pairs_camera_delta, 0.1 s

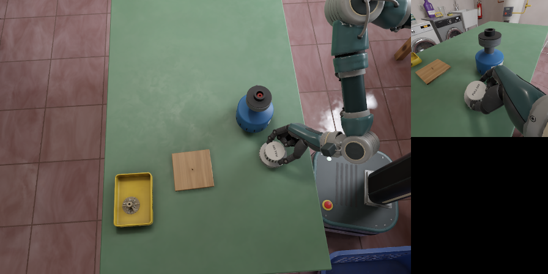R 198 38 923, -58 53 62, -43 -85 32, 31, tips 15 15 124, 16 78 125, 6 43 67, -10 40 59, -21 40 54. Base. Camera 915, 0 -35 -94

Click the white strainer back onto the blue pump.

position x=+0 y=-3 z=-10 grip=-15 thumb thumb_x=+1 thumb_y=+21 thumb_z=-4 index index_x=+2 index_y=-21 index_z=-4 middle middle_x=+0 middle_y=+0 middle_z=-2 ring ring_x=+0 ring_y=+1 ring_z=-2 little little_x=+0 little_y=+0 little_z=-1 | base forward=+0 left=+0 turn_left=+0.0
